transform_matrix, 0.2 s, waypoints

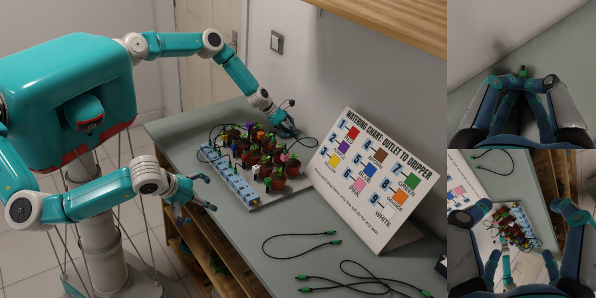R 565 -37 247, 14 63 -76, -99 7 -12, 100, tips 0 -57 124, 57 0 123, 0 57 123, -57 0 123. L 470 712 21, 61 32 -72, 78 -36 50, 1, tips 0 6 118, 6 0 118, 0 -9 120, -11 0 121. Base. Camera 1094 -652 1003, -47 66 -59, 81 58 0
right matrix: 0.021 -0.990 0.136 0.565 -0.771 0.071 0.633 -0.037 -0.636 -0.118 -0.763 0.247; gripper: 0.100; thumb: 0.000 -0.057 0.124; index: 0.057 0.000 0.123; middle: 0.000 0.057 0.123; ring: -0.057 0.000 0.123
left matrix: 0.099 0.783 0.614 0.470 0.874 -0.363 0.323 0.712 0.476 0.505 -0.720 0.021; gripper: 0.001; thumb: 0.000 0.006 0.118; index: 0.006 0.000 0.118; middle: 0.000 -0.009 0.120; ring: -0.011 0.000 0.121
base: 0.000 0.000 0.000

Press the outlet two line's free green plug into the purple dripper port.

right matrix: 0.029 -0.991 0.132 0.565 -0.771 0.061 0.634 -0.037 -0.636 -0.120 -0.762 0.248; gripper: 0.102
left matrix: 0.110 0.784 0.611 0.469 0.872 -0.371 0.318 0.712 0.476 0.498 -0.725 0.046; gripper: 0.000; thumb: 0.000 -0.005 0.111; index: -0.014 0.000 0.104; middle: 0.000 0.015 0.102; ring: 0.015 0.000 0.102
base: 0.000 0.000 -0.001
